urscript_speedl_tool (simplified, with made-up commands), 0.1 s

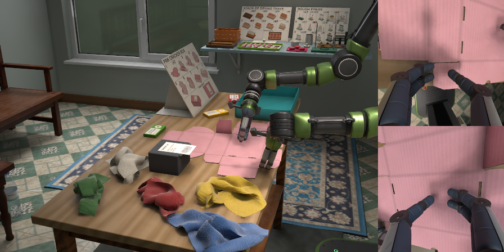R 194 662 1538, -22 96 -19, 20 23 95, 25, tips 0 -22 145, 12 21 147, -12 19 145. L 253 661 1323, -16 92 35, 31 -29 91, 26, tips 0 22 146, 12 -21 147, -12 -20 147. Base. Camera 1466, -1 37 93, 100 2 0

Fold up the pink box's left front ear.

right: speedl(in_tool([0.000, 0.000, 0.000, 0.00, 0.00, 0.00]), a=5)
right: rq_move(174)
right: set_thumb([0.000, 0.000, 0.000])
right: set_index([0.000, 0.000, 0.000])
right: set_middle([0.000, 0.000, 0.000])
left: speedl(in_tool([0.007, 0.015, -0.015, 0.00, 0.00, 0.00]), a=5)
left: rq_move(203)
left: set_thumb([0.000, 0.000, 0.000])
left: set_index([0.000, 0.000, 0.000])
left: set_middle([0.000, 0.000, 0.000])
set_base([0.000, 0.000, 0.00])
